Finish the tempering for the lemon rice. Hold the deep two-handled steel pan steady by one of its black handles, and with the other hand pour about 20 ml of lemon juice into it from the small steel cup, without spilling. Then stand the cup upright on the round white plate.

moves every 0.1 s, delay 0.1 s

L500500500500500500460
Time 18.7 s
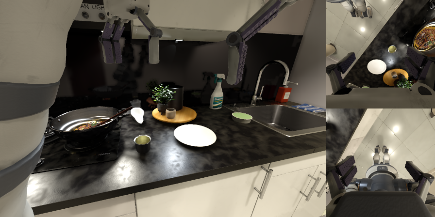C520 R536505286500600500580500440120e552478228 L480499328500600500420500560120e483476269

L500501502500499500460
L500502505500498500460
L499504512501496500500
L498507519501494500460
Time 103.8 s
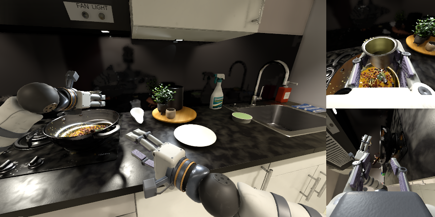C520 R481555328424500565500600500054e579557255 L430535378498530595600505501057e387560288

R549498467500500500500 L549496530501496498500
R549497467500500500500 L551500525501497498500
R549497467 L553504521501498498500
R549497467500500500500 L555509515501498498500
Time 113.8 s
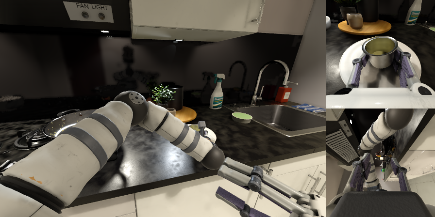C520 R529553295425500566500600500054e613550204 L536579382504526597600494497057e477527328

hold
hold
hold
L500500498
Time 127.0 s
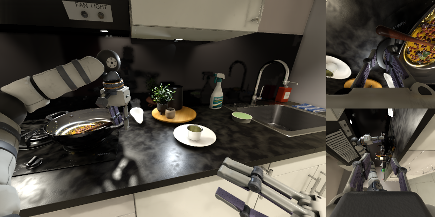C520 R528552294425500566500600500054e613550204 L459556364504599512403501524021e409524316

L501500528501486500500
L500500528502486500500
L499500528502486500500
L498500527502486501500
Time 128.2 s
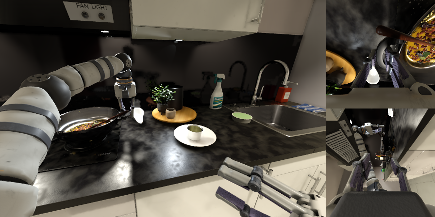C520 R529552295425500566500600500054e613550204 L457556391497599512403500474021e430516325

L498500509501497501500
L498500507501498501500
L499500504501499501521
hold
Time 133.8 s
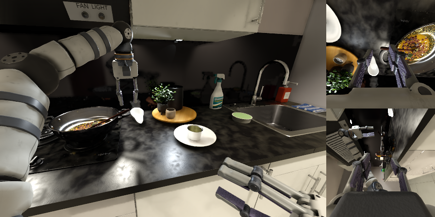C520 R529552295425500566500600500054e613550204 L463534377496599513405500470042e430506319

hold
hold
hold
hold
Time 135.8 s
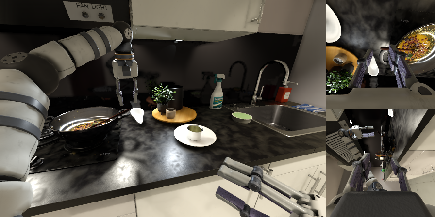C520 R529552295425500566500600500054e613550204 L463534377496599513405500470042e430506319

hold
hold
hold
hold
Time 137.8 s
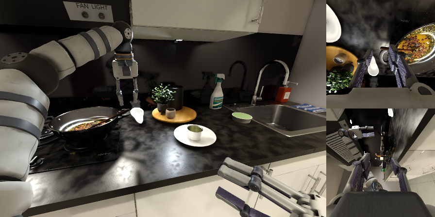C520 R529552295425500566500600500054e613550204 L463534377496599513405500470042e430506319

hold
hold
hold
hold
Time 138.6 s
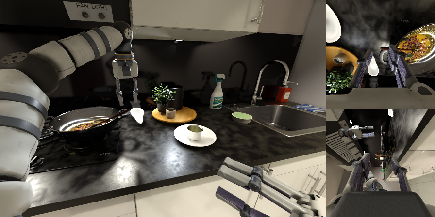C520 R529552295425500566500600500054e613550204 L463534377496599513405500470042e430506319

hold
hold
hold
hold
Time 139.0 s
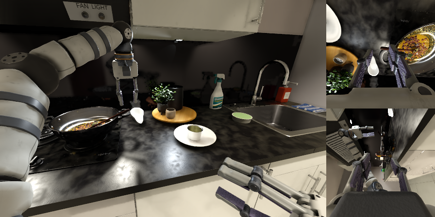C520 R529552295425500566500600500054e613550204 L463534377496599513405500470042e430506319

done
